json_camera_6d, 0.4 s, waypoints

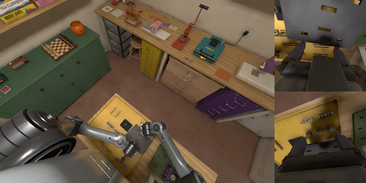R 68 328 840, 1 40 91, 70 65 -30, 94. L -45 429 796, -1 41 91, 70 65 -29, 94. Base. Head 39 66. Camera 1054, 0 -41 -91
{"right": {"position": [0.068, 0.328, 0.840], "rotation": [0.717, -0.642, 0.274, 0.697, 0.652, -0.297], "gripper": 0.094}, "left": {"position": [-0.045, 0.429, 0.796], "rotation": [0.717, -0.634, 0.291, 0.697, 0.655, -0.292], "gripper": 0.094}, "base": [0.000, 0.000, 0.000], "head": [0.676, 1.151]}

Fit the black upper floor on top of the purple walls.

{"right": {"position": [0.065, 0.330, 0.839], "rotation": [0.714, -0.640, 0.284, 0.700, 0.650, -0.295], "gripper": 0.094}, "left": {"position": [-0.041, 0.426, 0.797], "rotation": [0.714, -0.640, 0.283, 0.700, 0.652, -0.291], "gripper": 0.093}, "base": [-0.015, -0.127, 0.001], "head": [0.676, 1.151]}
